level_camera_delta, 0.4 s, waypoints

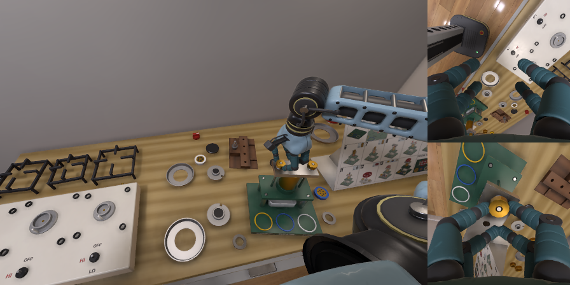R 214 436 347, 7 100 4, -43 0 90, 18, tips 18 -17 130, 19 18 131, -19 5 126, -19 -5 126. L -331 244 24, 0 100 0, -74 0 67, 49, tips 19 33 131, 19 -33 131, -19 -33 131, -19 33 131. Base. Head -29 46. Camera 668, 0 72 70, 100 0 0

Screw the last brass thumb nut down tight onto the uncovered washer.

R498500482500616501486t501518493i500469485m500485492r500516491 L500501500500499500501t500500500i500500500m500500500r500500500 B500500500 E501500
